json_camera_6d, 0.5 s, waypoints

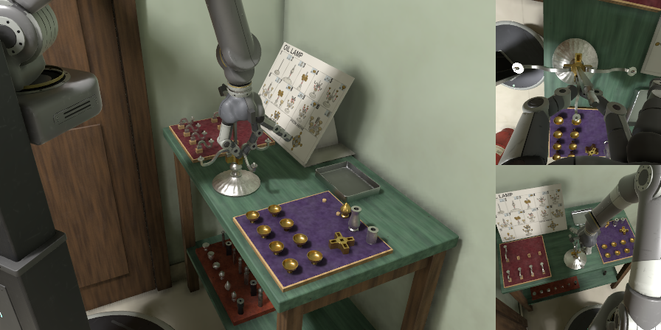R -15 -42 1200, 2 78 62, 88 -31 36, 0, tips 0 -13 175, 30 123 159, 0 10 178, -30 125 156. Base. Camera 712, -1 -86 -51
{"arm": {"position": [-0.015, -0.042, 1.200], "rotation": [-0.480, -0.536, 0.694, 0.877, -0.313, 0.365], "gripper": 0.000, "thumb": [0.000, -0.013, 0.175], "index": [0.030, 0.123, 0.159], "middle": [0.000, 0.010, 0.178], "ring": [-0.030, 0.125, 0.156]}, "base": [0.000, 0.000, 0.000]}

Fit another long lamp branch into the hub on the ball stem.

{"arm": {"position": [-0.015, -0.038, 1.202], "rotation": [-0.481, -0.535, 0.695, 0.877, -0.313, 0.365], "gripper": 0.000, "thumb": [0.000, 0.004, 0.167], "index": [0.030, 0.122, 0.159], "middle": [0.000, -0.019, 0.162], "ring": [-0.030, 0.125, 0.156]}, "base": [0.000, 0.000, 0.000]}
